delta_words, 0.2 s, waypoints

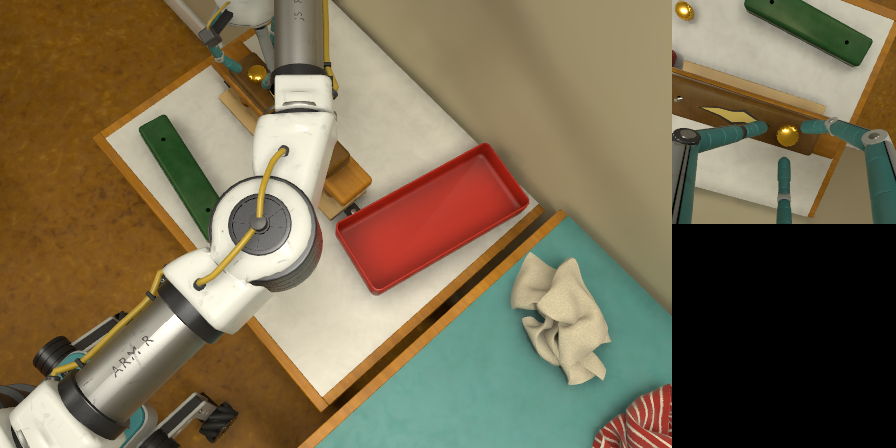R -90 856 544, 0 100 -1, -49 1 87, 45, tips 0 -29 200, 25 14 200, -25 15 200. Camera 1018, 3 94 33, 100 -3 0

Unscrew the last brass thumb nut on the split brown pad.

R left 1 down 20 away 7 tipaway 1 cw 3 open 1t500500500i500500500m500500500
